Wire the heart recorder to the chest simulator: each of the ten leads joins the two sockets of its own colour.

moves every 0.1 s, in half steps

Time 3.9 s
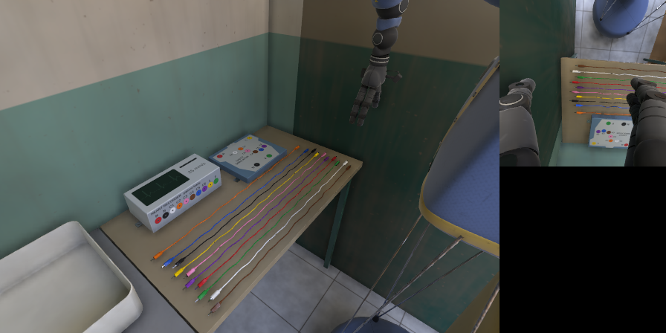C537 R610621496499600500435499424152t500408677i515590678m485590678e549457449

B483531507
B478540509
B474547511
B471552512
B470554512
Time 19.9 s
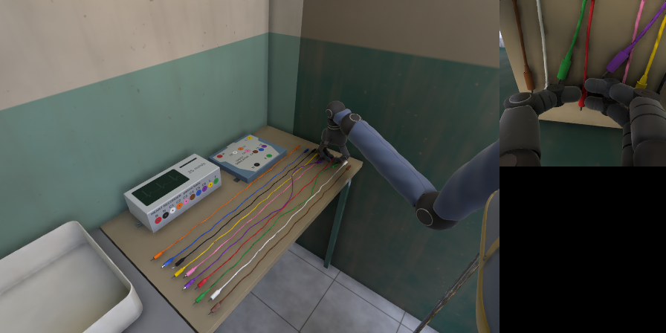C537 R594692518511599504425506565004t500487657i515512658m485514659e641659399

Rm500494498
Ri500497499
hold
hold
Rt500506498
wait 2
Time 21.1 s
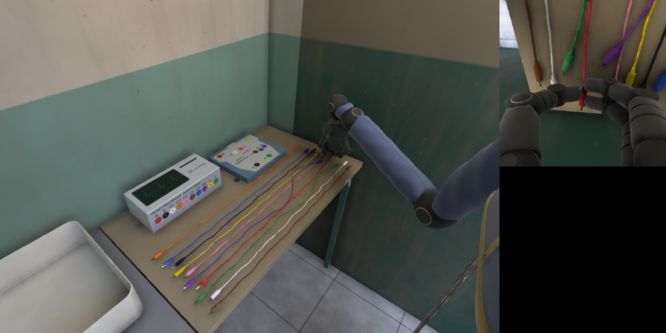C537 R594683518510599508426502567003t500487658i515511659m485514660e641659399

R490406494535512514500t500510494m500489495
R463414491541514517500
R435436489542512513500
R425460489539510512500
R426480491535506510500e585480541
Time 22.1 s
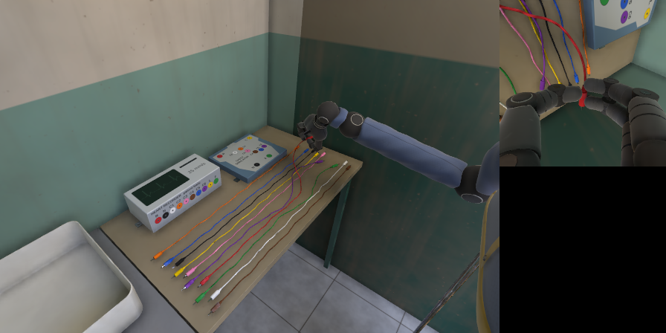C537 R557661515487577563457439566002t500487658i515511659m485514661e678648418

R399488487515512563500
R399488487515506569500e506510481
R399492487513502573500e489536437
R401492488513498574500e478548417
R403492488512494576500e474544420
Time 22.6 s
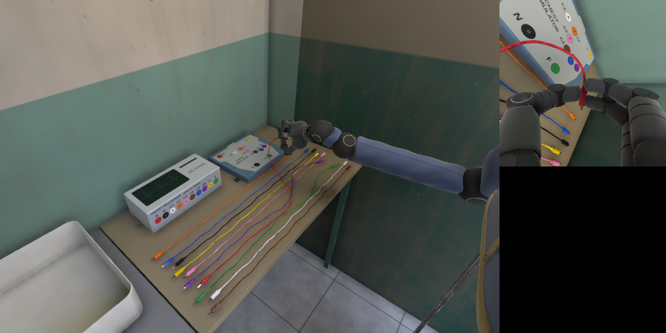C537 R529658513452549572507420559002t500487658i515511659m485514661e678651413

R403492488507490577500e468536435
R403492488499486571500e458524455
R404494493490484565500e446518473
R399500493482482560500e434512488
R399508493472480553500e423508499
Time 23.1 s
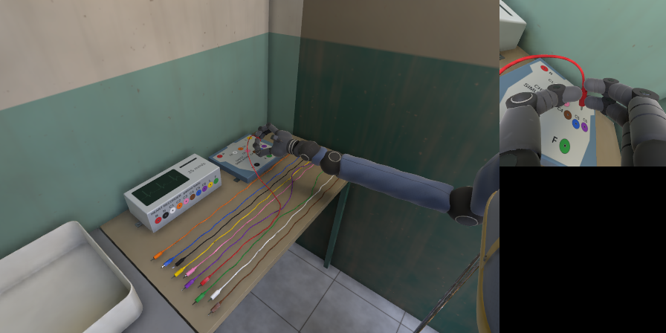C537 R502656511424513564545440566002t500487658i515511659m485514661e664658401

R401520498460482544500e415504506
R409534501451482536500e411498511
R413546507442484530500e407492516
R419550514443488524500e407486522
R423544518462492513500
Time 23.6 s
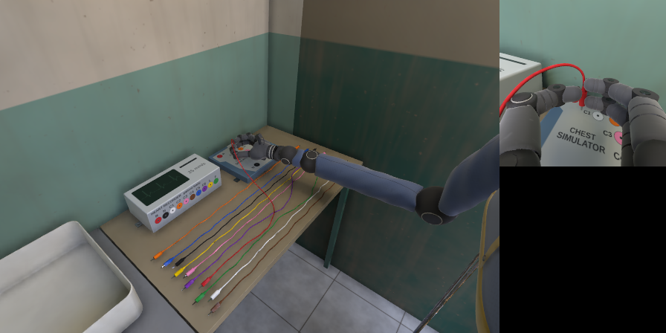C537 R477666514413510548547492588002t500487658i515511659m485514661e640658403

R430532519481496503500
R443520518
R460510514
R481502505
hold
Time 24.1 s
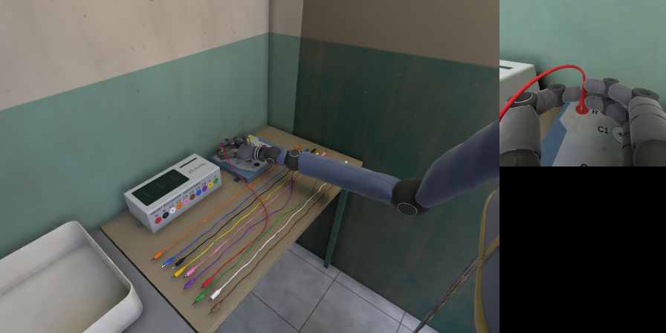C537 R463672519412512546546500589002t500487658i515511659m485514661e625654408

hold
R501496498
hold
hold
hold
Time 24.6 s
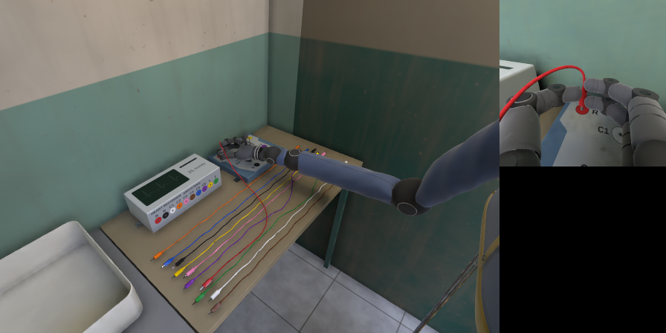C537 R463672519412512545546500589002t500487658i515511659m485514661e625653408

R490502503504500500500
R481506509505500498500
R484502507503500497500
hold
hold
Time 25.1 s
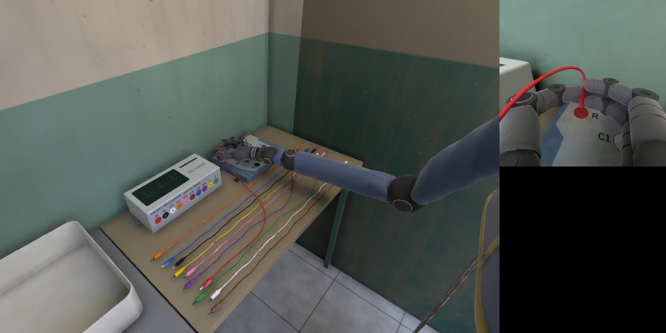C537 R460673521412513546546497589002t500487658i515511659m485514661e622652410

R502494496
hold
hold
hold
R502498496502500501500
hold
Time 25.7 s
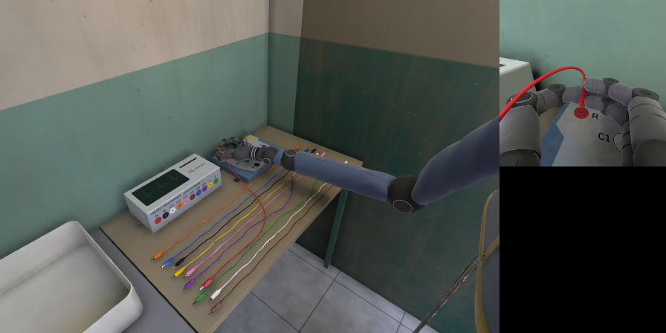C537 R460673520412512546546497589002t500487658i515511659m485514661e622652410

R502502496
R502504496
R502504496
R501504498
R501504498
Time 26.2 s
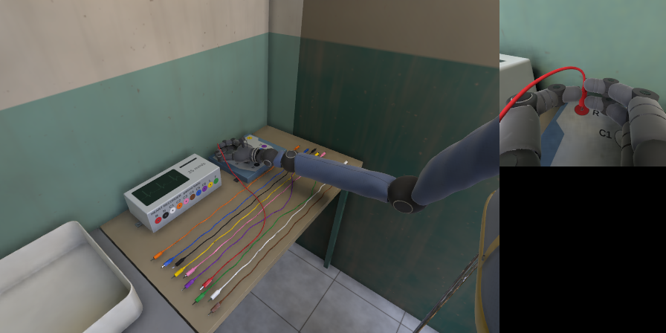C537 R461675520412512546546497589002t500487658i515511659m485514661e622652410

R502504496
hold
hold
hold
R502502496t500515490i500488494m500485492
R502506494t500519487i500485491m500481489
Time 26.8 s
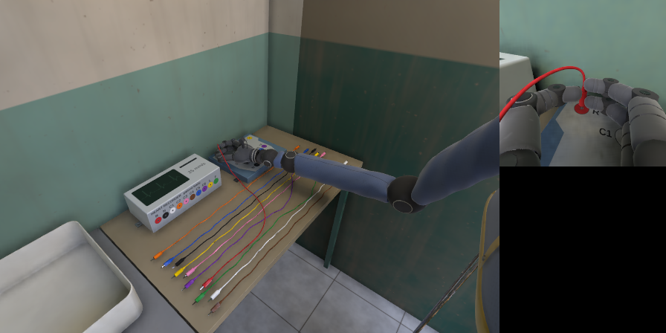C537 R461676520412512546546497589002t500487658i515510659m485514661e622652410

R504510495t500520486
R504514495i500485491m500480489
R504512495i500484490m500480488
R504516495
R504520495
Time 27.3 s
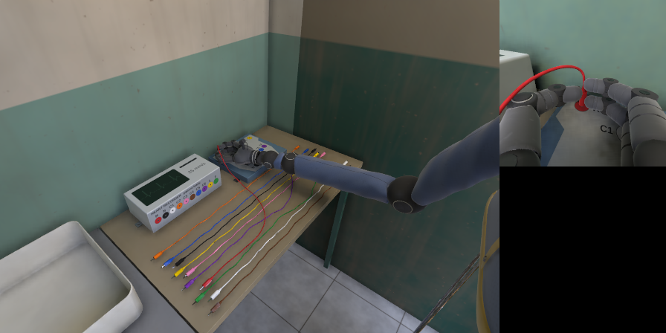C537 R461677520412511546546497589002t500488659i515510659m485514661e621652410

R504524495
R502518496
R504518495
hold
hold
R504510495
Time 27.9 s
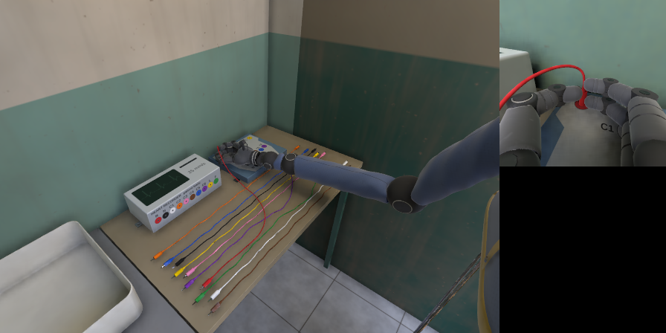C537 R461678520412511546546497589002t500488659i515511660m485514661e621652410

R504504495t500520486i500484490
Rt500514490i500489493m500485491
Rt500502497i500500498m500496496
Rt500494500i500507500m500503498
Rt500492501i500508501m500505499
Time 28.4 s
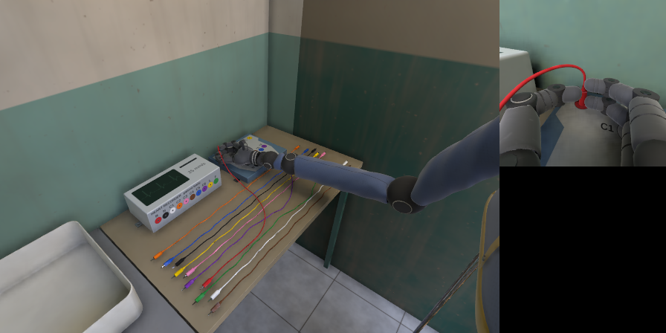C537 R461679520412512546546497589004t500487658i515512659m485514660e621652409

Rt500492501i500507501
Rt500497500i500503500m500504500
Ri500501500m500503500
R503494497t500499500i500502500m500505500
R522482489
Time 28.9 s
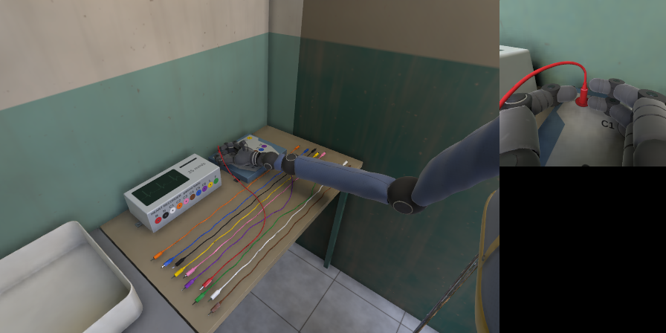C537 R461679520412512546546497589017t500480658i515519660m485520660e622653409

R539464479504500500500i500501500e548514494
R547438474531504489500m500499500e563514494
R552420474557510478500e570512494
R564422476566514471500e577510497
R582438480563518468500
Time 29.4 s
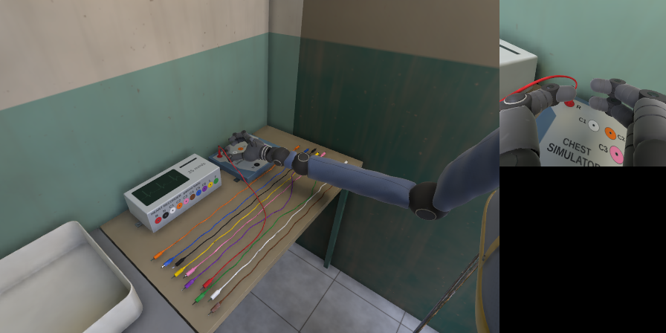C537 R475664514417509555548461579019t500479659i515520660m485521660e640657406

R600464487554522464500
R607488492541524463500
R610500495524524462500
R609504497509526458500e554502483
R609504497495526455500e545498490
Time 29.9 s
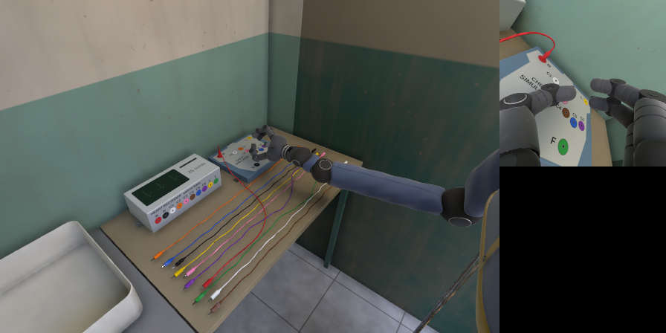C537 R504660512435517574538424552019t500479659i515520660m485521660e662658401

R607502497484524455500e533496498
R611502498478518454500
R610502500474512453500
R612504501472506452500
R610504502476500453500
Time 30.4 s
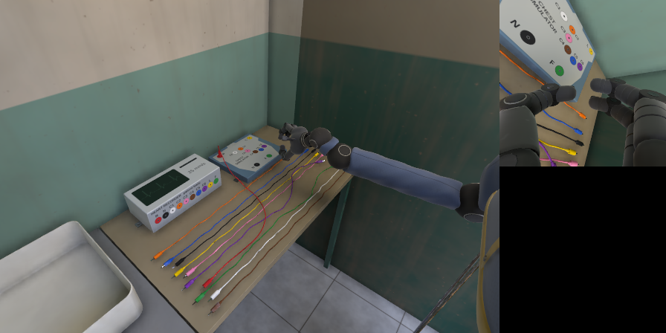C537 R535663512460555574513424564019t500479659i515520660m485521660e673656404

R611504503480494453500
R612504501487486452500
R612504501495480450500
R615508500500476448500
R610510500499472450500
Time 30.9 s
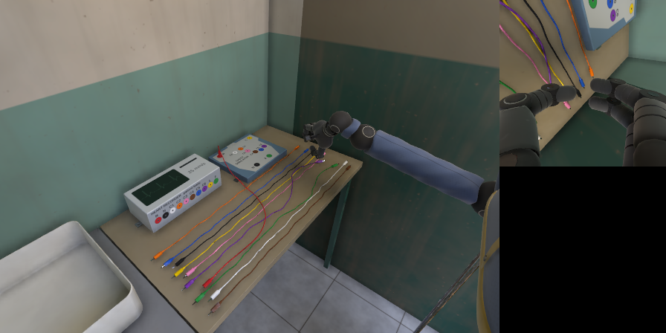C537 R566666511480574564470433568019t500479659i515520660m485520660e686653403

R608510501496470453500
R588510497492476466500
R564508496491486481500
R554510496489490489500
R557510498487490488500
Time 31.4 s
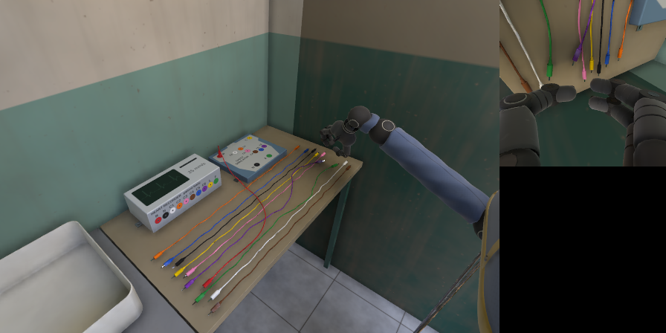C537 R588669511488582555441449563019t500479659i515520660m485520660e674662380

R567512495487490484500
R571512497486490481500
R564512496488492482500
R545508495491494485500
R525504497496498490500
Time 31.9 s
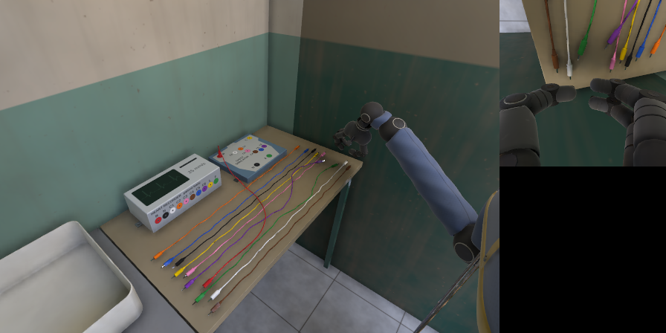C537 R605673510496589545430465562019t500479659i515520660m485520660e657666371

R506500496
hold
hold
R501510503486498497500
R501524507473498491500
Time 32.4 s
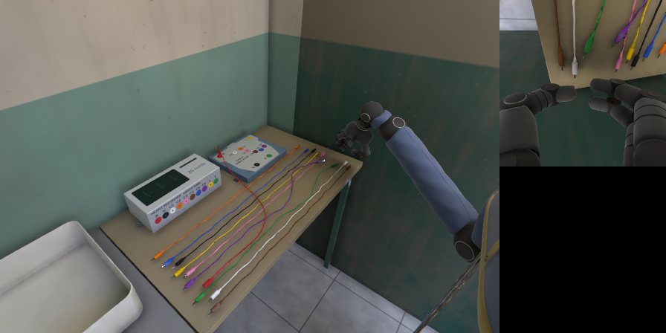C537 R607674510498591541428470563019t500479659i515520660m485520660e655666372

R495530507469496492500
R499530508467496491500
R500530504468498489500
R503530503470498490500
R503534503479498493500
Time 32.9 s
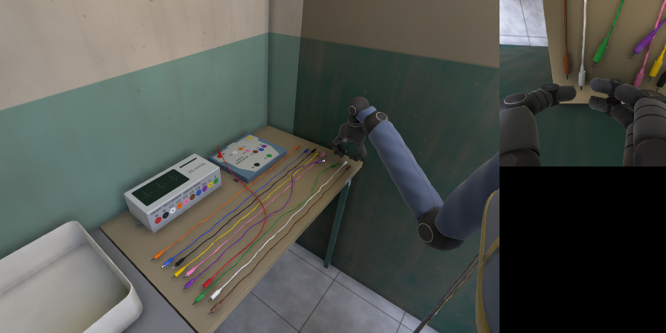C537 R607684512505599513425496566019t500479659i515520660m485520660e636663384

R501538503491498496500
R501534498496500498500
R500522496
R494510489
R488502482
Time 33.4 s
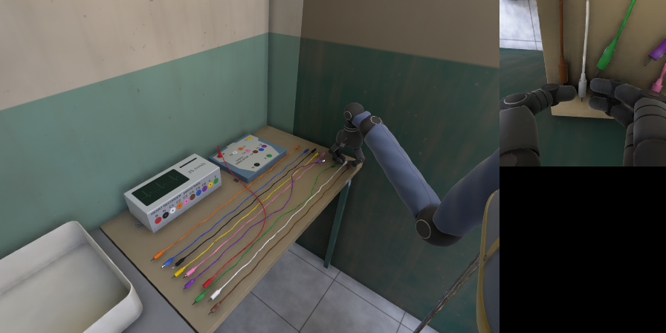C537 R607692512507600507425500566019t500479659i515520660m485520660e636663386

R483498478e494502489
R485498479e493502491
R485498479e497502492
R486496481t500499500e499502493
R493490491e496500500
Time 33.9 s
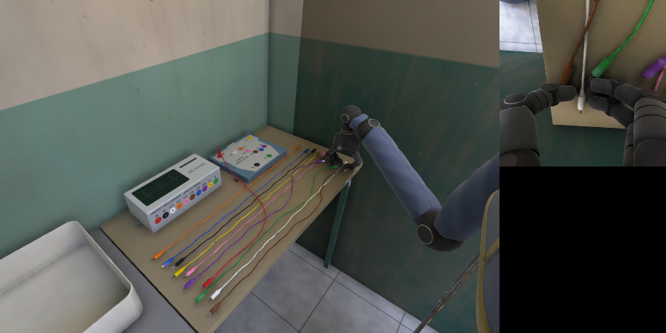C537 R602692507507599507425500566019t500479659i515520660m485520660e636664382

R501486498e493498506
R507492505e495496511
R510500508e502498512
R508506506t500501500e504498510
R504506502e504500506
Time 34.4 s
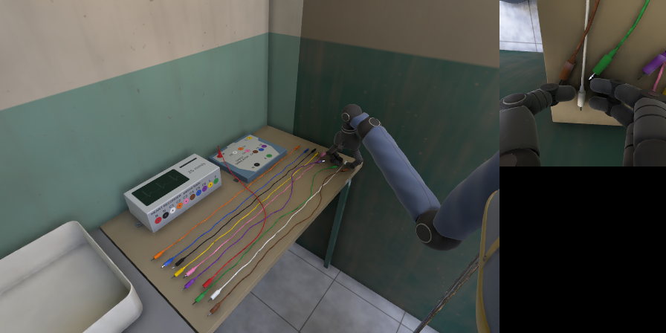C537 R603692508507600507425500566020t500478659i515520660m485520660e635663383

R501502498e503500503
Re501500503
hold
hold
hold
R503496499
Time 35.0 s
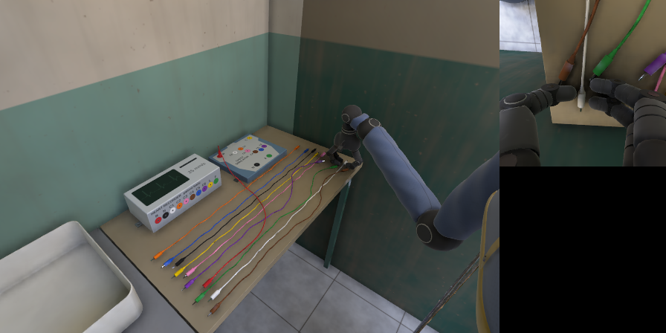C537 R604693508506600507425500566019t500479659i515520660m485520660e636663383

R504496500503500499500t500502499i500499500m500499500
Rt500504498i500497499m500497499
Rt500507497i500495498m500495498
Rt500506497i500495498m500495498
Ri500496499m500496499
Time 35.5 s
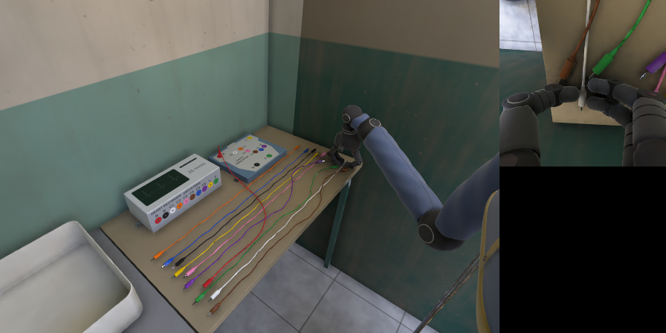C537 R604693509507599508425500566008t500485656i515516658m485516658e637664383

Rt500499503i500499502m500499502
Rt500500503i500498502m500498502
Rt500501503i500497502m500503502
Rt500504501i500496501
Rt500499500i500495500
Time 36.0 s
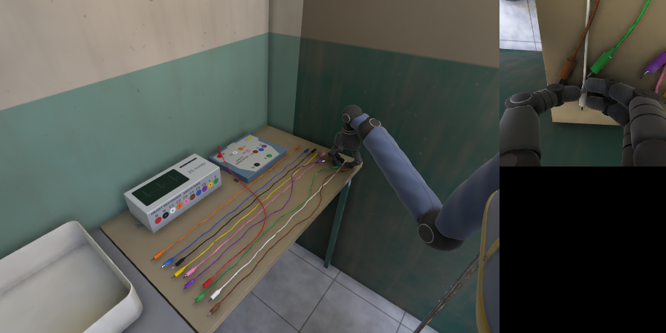C537 R604692509507599508425500566005t500487659i515512660m485517660e637663383

Rt500499500i500499500m500499500
Rt500502498i500498498m500496498
Rt500504498
Rm500497499
hold
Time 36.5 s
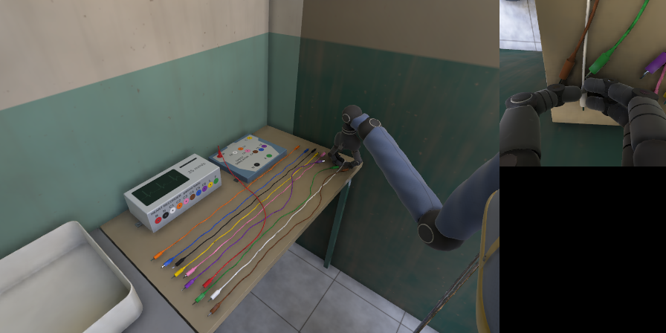C537 R604692509507599508425500566003t500487658i515511660m485515660e637663383

hold
hold
hold
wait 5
R502484496
R502470496
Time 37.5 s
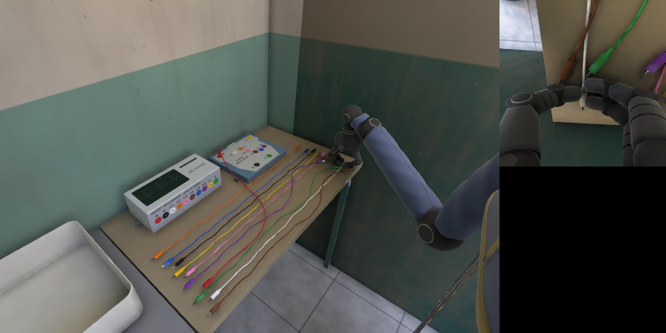C537 R604692509507599508425500566003t500487658i515511660m485515660e637663383

R499450497504498500500i500498499
R499434497512498498500t500503499i500497499m500497499
R497416497530502500500
R492408494544506503500t500504498
R463416496547510513500t500505497i500496498m500496498
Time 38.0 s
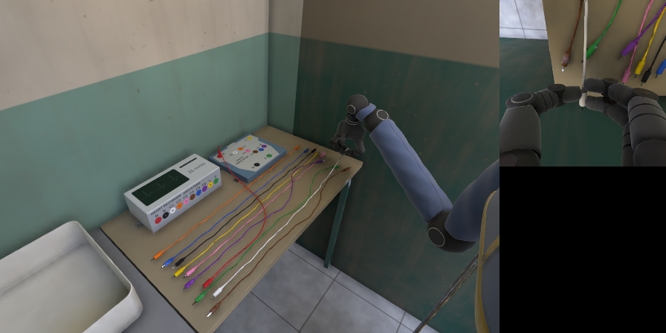C537 R603673509508595529426486566003t500487658i515511660m485515660e647664381

R431434500543514522500
R408458503535518532500t500506497i500495498m500495498
R400478506528522537500
R394488506522526546500t500507496i500494497m500494497
R396488505515528554500
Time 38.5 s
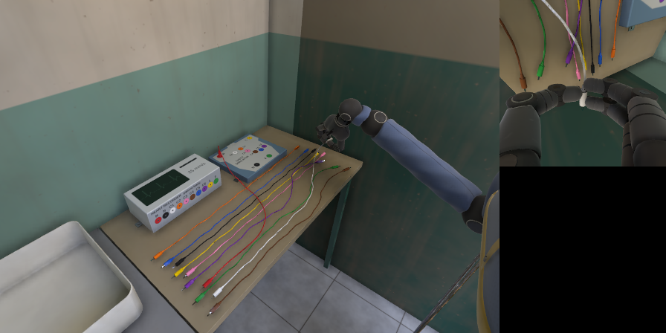C537 R579662511492582557449447568002t500488658i515510660m485515660e676658395

R393486503512528559500
R390488505510528560500t500508495i500493496m500493496e524478542
R392488505508526564500e500490522
R390488505508522566500t500509494i500492496m500492496e469514485
R392490505508516566500e445534449
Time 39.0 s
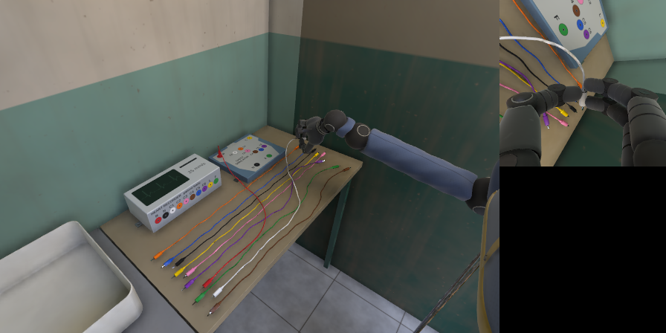C537 R549659514466564569503428569002t500488658i515510660m485515660e680653405

R392490505506510565500t500510494m500491496e429542425
R394488504504502564500e425538424
R396490507499498565500e428528438
R395496509491492563500e429518462
R394502510486486561500e429510484
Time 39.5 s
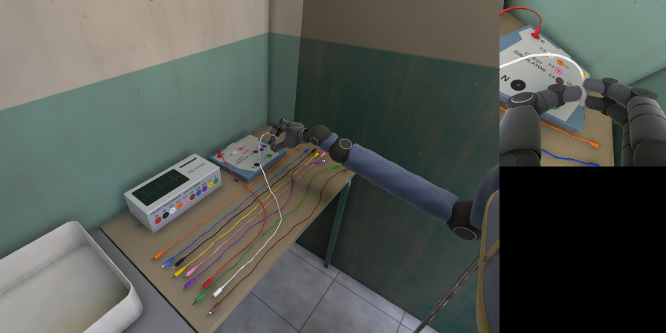C537 R519656517438537569544443570002t500488659i515510660m485514660e660662390

R397518514478484560500e426502502
R403536516470482557500
R406550518463478554500t500511493i500491495
R414558521458478550500
R424550521469484533500
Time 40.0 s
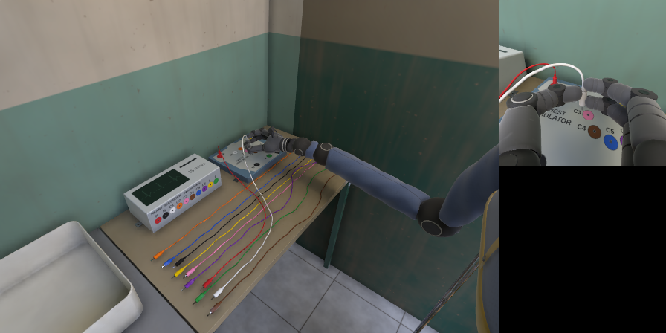C537 R492666522414515549549491587002t500488659i515510660m485514660e638660395

R431536521486492514500
R442520519
R455510516
R475504509500500500500
hold
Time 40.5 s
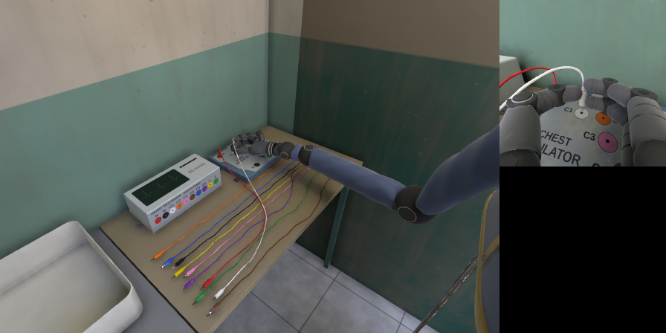C537 R478672528412512545546500589002t500488659i515510660m485514660e625656402

hold
hold
hold
R499500497
R500504496498500499500
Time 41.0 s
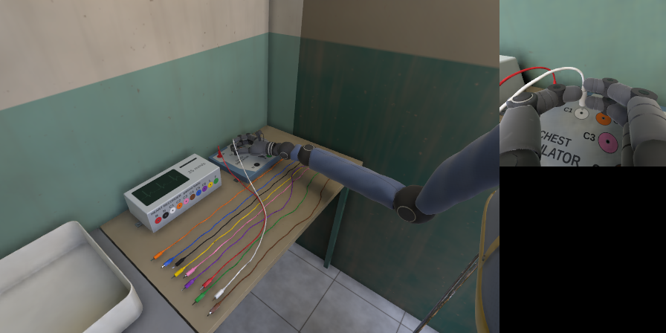C537 R478673528412512545546500589002t500488659i515510660m485514660e625656402

R502504496
R502504496
R502504496
R502504496
R501504498
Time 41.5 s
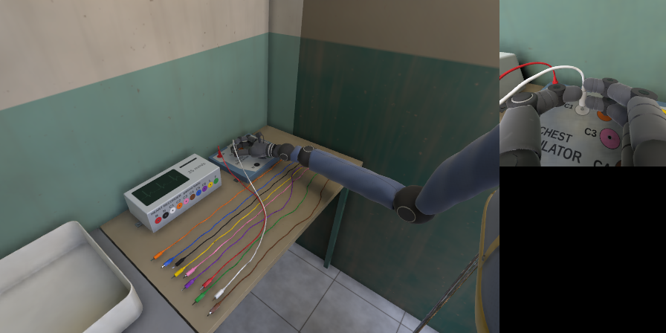C537 R478675528412513545546500589002t500488659i515510660m485514660e625656402

R501506498
R502504496
R502500496500500500500
R502500496
hold
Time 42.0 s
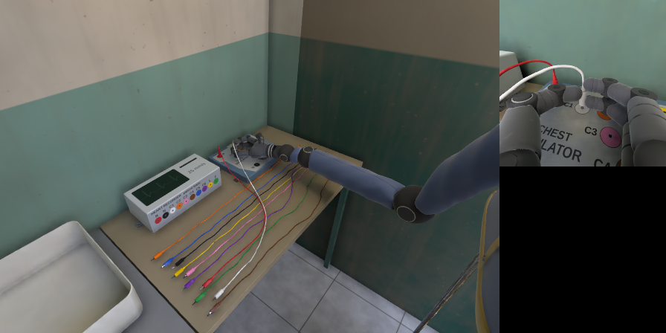C537 R478676528412512545546501589002t500488659i515510660m485514660e625656402

Rt500512493i500490495m500490495
R503502497t500518487i500485491m500485491
R504508495t500521485i500483490m500483490
R504510495m500482490
R504510495
